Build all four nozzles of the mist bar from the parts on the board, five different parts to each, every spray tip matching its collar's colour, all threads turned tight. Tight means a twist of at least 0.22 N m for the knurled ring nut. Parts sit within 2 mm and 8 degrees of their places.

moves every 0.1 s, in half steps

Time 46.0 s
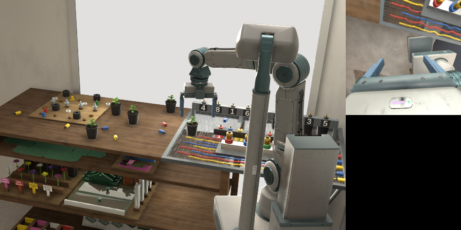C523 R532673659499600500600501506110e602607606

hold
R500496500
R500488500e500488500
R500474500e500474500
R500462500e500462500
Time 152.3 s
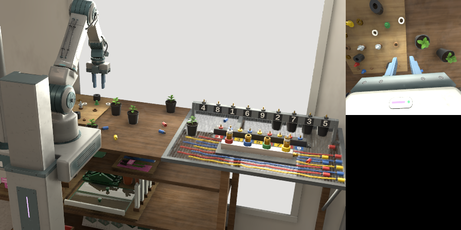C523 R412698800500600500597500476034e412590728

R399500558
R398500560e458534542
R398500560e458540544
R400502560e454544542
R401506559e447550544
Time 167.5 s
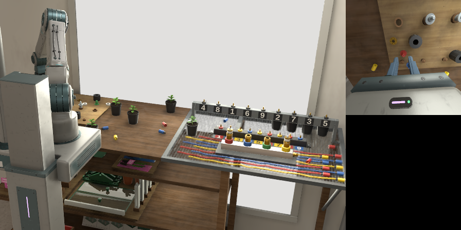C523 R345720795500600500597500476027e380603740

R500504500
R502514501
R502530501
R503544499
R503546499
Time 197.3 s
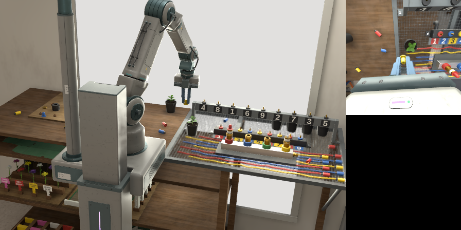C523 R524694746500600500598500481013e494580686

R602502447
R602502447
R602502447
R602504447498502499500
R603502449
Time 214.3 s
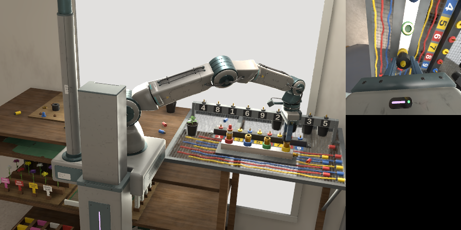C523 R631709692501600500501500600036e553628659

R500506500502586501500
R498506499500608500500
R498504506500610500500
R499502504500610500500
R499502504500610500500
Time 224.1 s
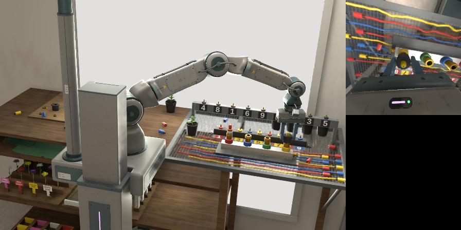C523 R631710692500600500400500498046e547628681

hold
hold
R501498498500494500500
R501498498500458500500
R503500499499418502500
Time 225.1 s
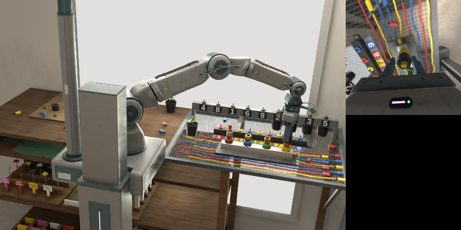C523 R632709692500600500455500411046e549627676

R502500501499392502500
R500500500501392503500
R499500502502392501500
R499500502500392500500
R499500504500392500500
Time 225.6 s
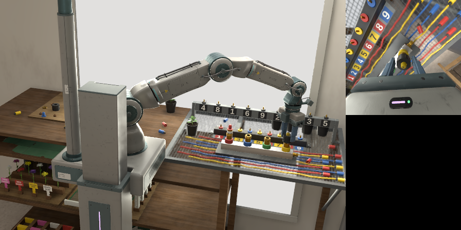C523 R632710692500600500557500418046e550627671

R499500502499392502500
R499498502499392502500
R497500501501392503500
R497500501502392501500
R498500499500392500500
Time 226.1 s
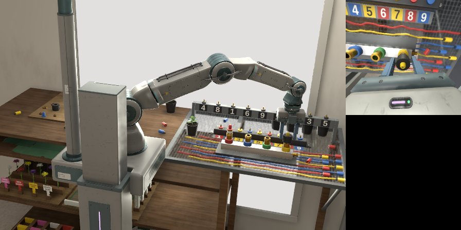C523 R632710692500600500600500492046e551627667

R497498501500390500500
R497500501499390502500
R498500499499392502500
R498500499501392503500
R496500499502392501500
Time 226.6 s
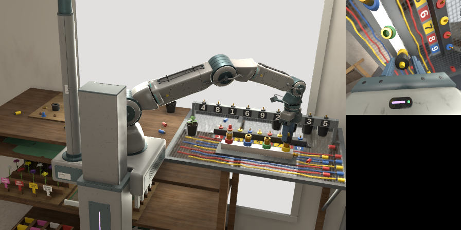C523 R631709692500600500554500584046e552628663

R499500497502392501500
R499500497500400500500
R500500500500436500500e505506482
R500500500500474500500
hold
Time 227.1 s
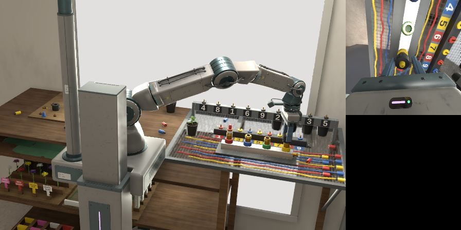C523 R631710692500600500498500600046e553628658

hold
R500500500500502500480
hold
hold
hold
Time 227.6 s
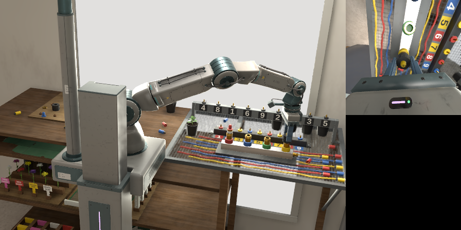C523 R631710691500600500499500600035e553628658

hold
R499500504
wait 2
R498500506500542500500
R500500506500586500500
R500500506501608498500
R500500506501610498500
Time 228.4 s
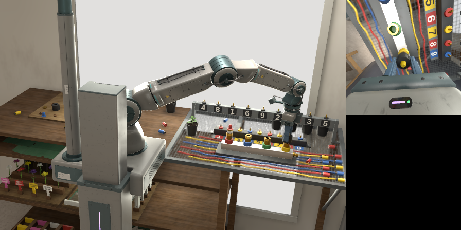C523 R631710691500600500554500584035e553628660

R501500509501610498500
R501500509501610498500
R502500507501610498500
R503500508499610497500
R503500508499610497500
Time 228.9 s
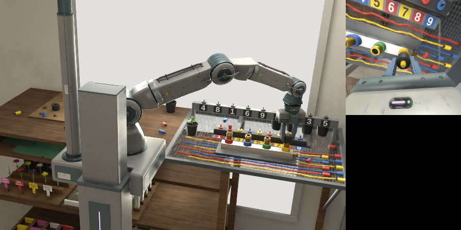C523 R631710692500600500599500512035e552627665

R503500508501610498500
R504500506501610498500
R504500506501610498500
R505500504500610496500
R505500504500610496500
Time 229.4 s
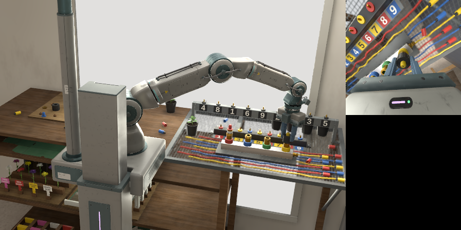C523 R631710692499600500558501418035e551627670

R505500504500610496500
R503500503499610497500
R503500503499612497500
R504500501497612497500
R502500501497610497500
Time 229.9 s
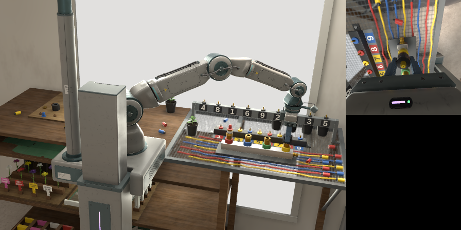C523 R631710691499600501463500407035e549628674

R502500501497610497500
R500500500497610497500
R499500502496610499500
R499500502496610499500
R497498501498602499500
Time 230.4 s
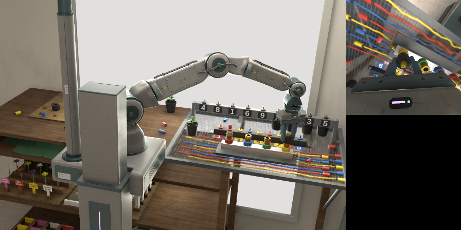C523 R631710691500600501402500478035e548628679

R499498502498566499500
R499498502498526499500
hold
hold
R499498502498500499510
hold
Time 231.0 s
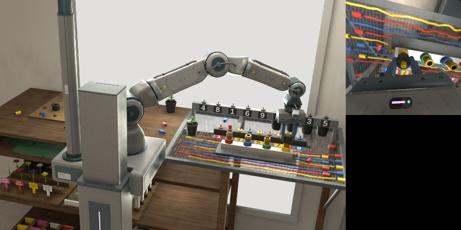C523 R631710691500600501400500498037e547628681

hold
hold
R501500498500492500500
R501500498499456502500
R501500498499418502500
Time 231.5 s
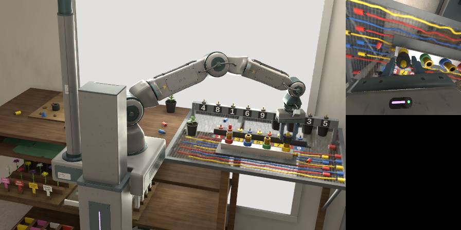C523 R631710692500600500401500486045e547628681

R502502501501396503500
R502500501502392501500
R502500501502392501500
R502498501500392500500
R501500503499392502500
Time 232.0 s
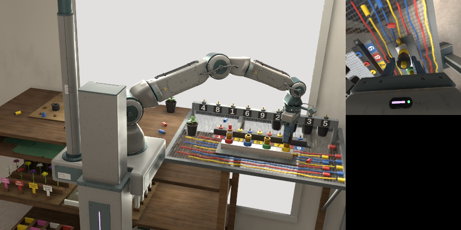C523 R632710692500600500455500411045e549627676

R501500503499392502500
R499500502501392503500
R499500502501392503500
R499500502500392500500
R499500502500390500500
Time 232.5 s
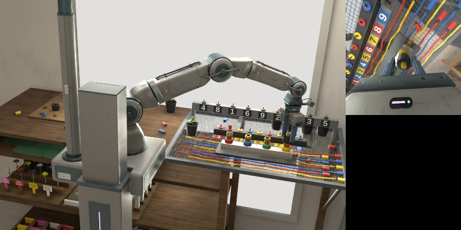C523 R632710692500600500549500413045e550627672

R499498502499390502500
R499498502501392503500
R497500501502392501500
R496502500500392500500
R497500501500392500500
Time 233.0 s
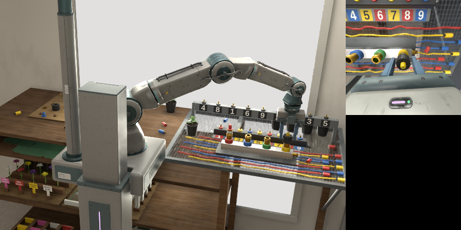C523 R631710692500600500600500492045e551627667

R499500502499392502500
R498500499499392502500
R498500499502392501500
R498498499502392501500e506502472
R499500497499392502500
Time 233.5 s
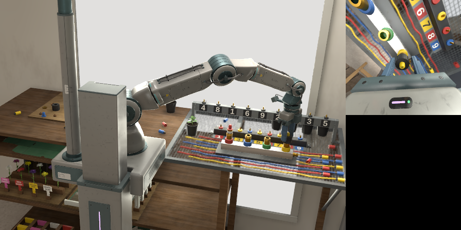C523 R631710693500600500562500579045e552627662

R499500497499392502500
R498500499500398500500
R498500499502434501500
hold
hold
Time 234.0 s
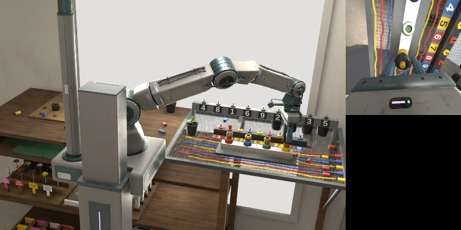C523 R631710692500600500498500600045e553629658

hold
R500498500500500500480
hold
hold
hold
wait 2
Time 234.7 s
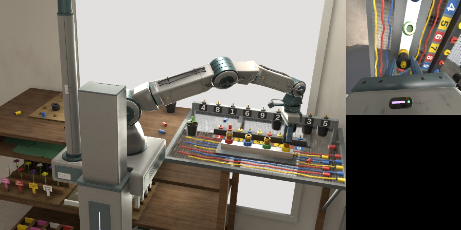C523 R631710691500600500498500600035e553629658

R500500504501544498500
R500500506501586498500
R502500507499606497500
R502500507499608497500
R502500507499608497500
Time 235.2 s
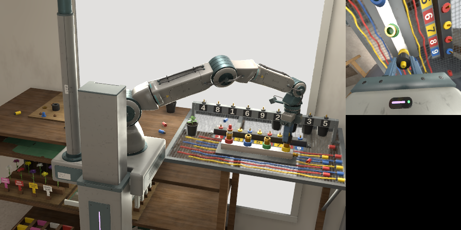C523 R631710692499600500561500579035e553628661

R502500505499608497500
R502500505499608497500
R504500506499608497500
R504500506499608497500
R504500506499608497500
